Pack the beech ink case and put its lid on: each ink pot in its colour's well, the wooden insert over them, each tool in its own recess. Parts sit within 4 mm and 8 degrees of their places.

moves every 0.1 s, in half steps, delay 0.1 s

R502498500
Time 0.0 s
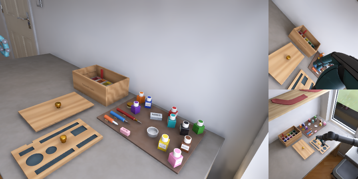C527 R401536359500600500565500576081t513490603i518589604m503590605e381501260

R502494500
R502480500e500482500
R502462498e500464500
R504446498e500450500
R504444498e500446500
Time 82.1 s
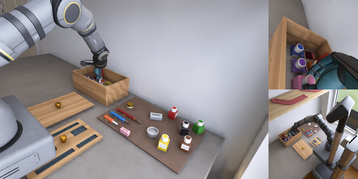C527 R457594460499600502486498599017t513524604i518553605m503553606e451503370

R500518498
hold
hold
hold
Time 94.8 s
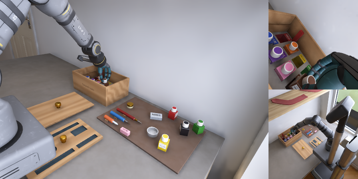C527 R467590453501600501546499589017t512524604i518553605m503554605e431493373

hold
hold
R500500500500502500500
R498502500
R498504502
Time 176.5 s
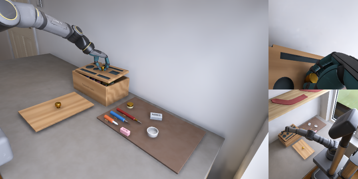C527 R463578461512599508598487518011t512527604i519551606m503549605e401512382

R489504495
R495506495500502504500
R498510498497502508500
R504512498497500512500
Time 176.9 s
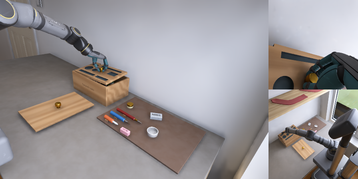C527 R461579461512599508598487518010t513527604i519551606m503549605e400511382

R504516498496500514500
R504516498496500514500
R504516498494500515500
R504516498i498489496m500494498
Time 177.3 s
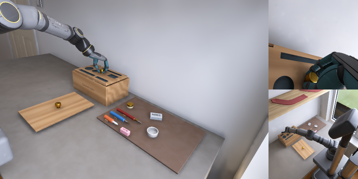C527 R462582461506600506598493517010t513528604i519552606m503549605e403514382

R504516496
R504512496
hold
hold
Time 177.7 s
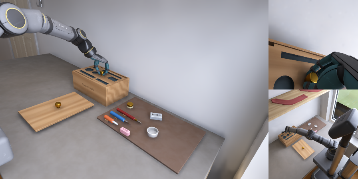C527 R462585461501600503598498518010t513528603i519552606m502548605e406517382

hold
hold
R500508498502500498500
R500520498504500498500
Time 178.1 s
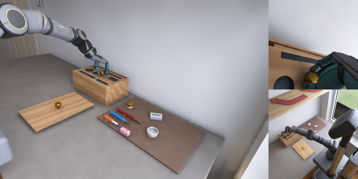C527 R462585461501600503598498518010t513528604i518552606m502548605e406517383

R500530498504500496500
R500530496504500496500
R500522496504500496500
hold
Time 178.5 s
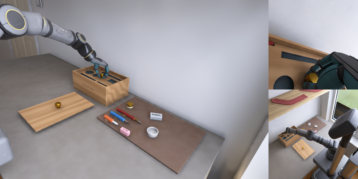C527 R462588461502600505598497518010t513528604i518552606m502548605e405518383

hold
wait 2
R500500498t501510497i499492497m501497499
Rt500503499i500497499m500499499
Rt500499500i500501500m500501500
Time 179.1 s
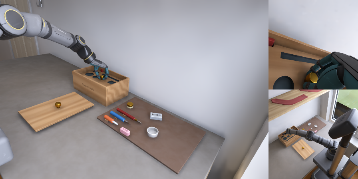C527 R462591461504600506598495518010t513527604i519552606m503548605e404518383

Rt500498500i500501500m500501500
Rt500498500i500502500m500502500
Rt500497500i500502500m500503500
Rt500493500i500506499m500508500
Rt499487501i499509499m500514500
Rt499486501i499507500m501514500
R502500500t499488501i499503500m501507500
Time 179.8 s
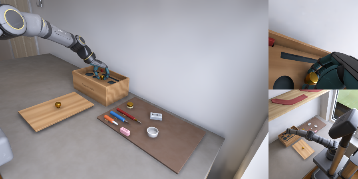C527 R462591461504600507598495518024t513521604i519559605m502556605e404518383

R502496500t500490500m501501500
R502474500
R502446496
R514424480t500504500m500499500
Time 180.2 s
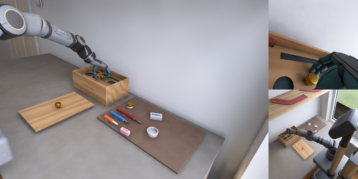C527 R462590461503600507598496518041t512509604i518562605m503563605e404518383

R531422459500498500500t500508500
R548444437498486500500
R559470422496472500500
R569494409496462502500
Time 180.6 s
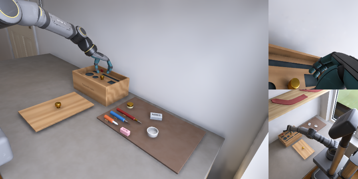C527 R466579456504600507598495519036t513514604i518562605m503562605e405508379

R576510398496456502500
R581520391496456502500
R584524385496456502500
R584528383496458502500
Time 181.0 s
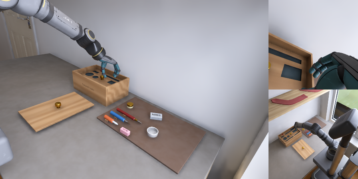C527 R477580441502600505591496540034t513516604i518562605m503562605e411497370

R586528385496456502500
R581530391496454502500
R576530400496454500500
R567532411496458500500
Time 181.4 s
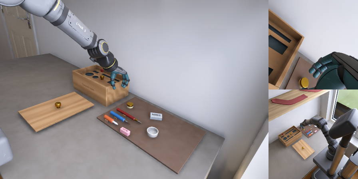C527 R490585423500600502579499561034t513516604i518562605m503562605e427493356

R561534423498466500500
R554542430500478500500
R547554439
R533566456
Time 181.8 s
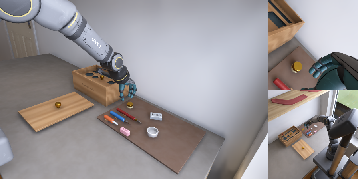C527 R499590410500600500566500575034t513516604i518562605m503562605e441498341

R519568474500498500500
R507552489
hold
hold
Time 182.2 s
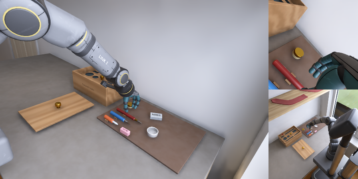C527 R503600404500600500564500577034t513516604i518562605m503562605e446505337

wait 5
R500500500
hold
hold
R500514500500502500500t500504500i500496500m500496500
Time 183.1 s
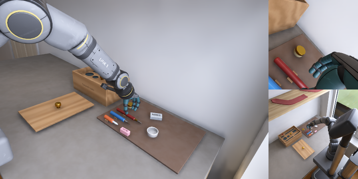C527 R503602404500600500564500577034t513516604i518562605m503562605e447506338

R500528500
R500538500
R500540500500502500500t500501500m500499500
R500528500t500506499i500496499m500498500
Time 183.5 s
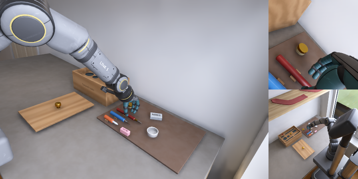C527 R503606404500600500565500576027t513519604i518558605m503558605e447507339

Rt500499500i500499500m500501500
R500506500t500505499i500496499m500498499
Rt500499501i500502501m500501501
Rm500500501
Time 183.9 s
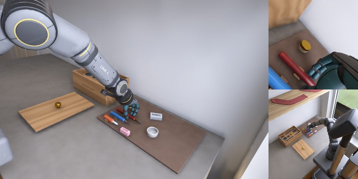C527 R503609404500600500565500576022t513522604i518556605m503557604e448509340

hold
Rt500502500i500497500m500497500
Rt500506500i500494500m500494500
Ri500494500
Rt500505500i500494500m500494500
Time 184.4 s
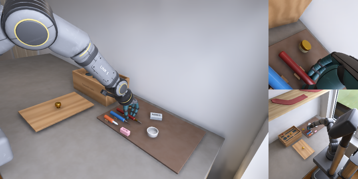C527 R503609404500600500565500576018t513524605i518554606m503554606e448509340

Rt500505500i500494500m500494500
Rt500505500i500493500m500494500
Rt500502499i500497499m500499499
Rt500506498i500495498m500498498
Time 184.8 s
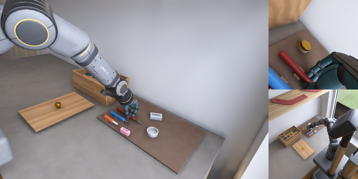C527 R503609404500600500565500576010t513527605i518550607m503550607e448509340

Rt501511496i499493496m500497497
Rt501512496
R500494500t501512496i499492497m500496499
R500472500
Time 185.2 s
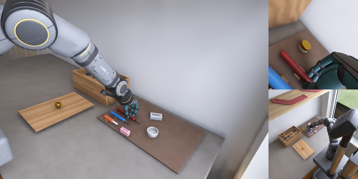C527 R503609404500600500565500576009t513528604i517550605m503550605e448509340

R500444500
R500412500i500491497
R498392502
R495380511
